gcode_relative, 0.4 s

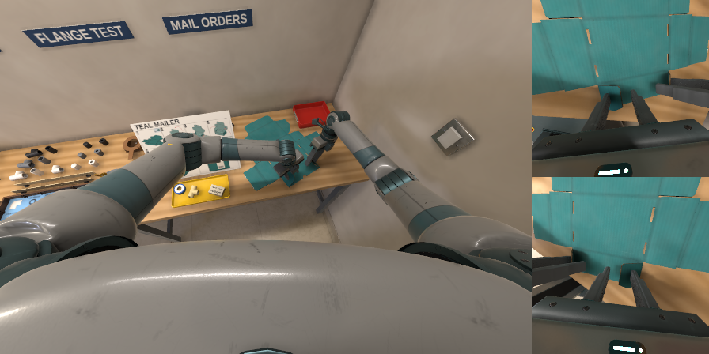R 616 -225 48, -16 22 -96, 56 -79 -27, 48. L 541 -121 46, 16 -22 -96, 55 -79 27, 48. Base. Head 1 63. Camera 121 0 831, 45 1 -89, 2 -100 0

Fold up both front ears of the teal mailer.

T1 G91 G1 X20.0 Y-38.6 Z-3.2 A-11.1 B-8.0 C0.8 S40.3
T2 G91 G1 X-30.1 Y30.5 Z-3.5 A11.0 B7.9 C0.8 S40.4
